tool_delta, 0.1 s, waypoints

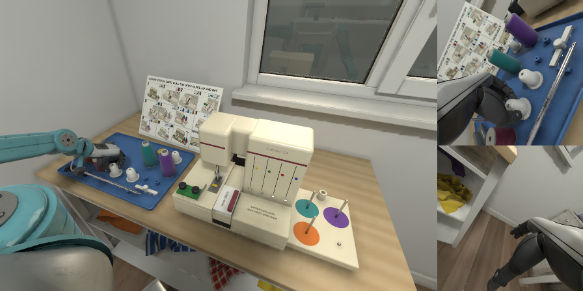R 441 663 -141, 0 100 0, 68 0 74, 96, tips 15 -12 123, 21 106 124, 4 106 125. L -403 494 520, -19 97 16, -65 0 -76, 22, tips 16 -27 124, 24 -64 125, 6 -65 125. Base. Head 43 37. Camera 1341, 0 60 80, 100 0 0

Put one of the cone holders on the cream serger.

R500500500 L496496481499500500486t500485496i499506499m500508497 B500501500 E498500
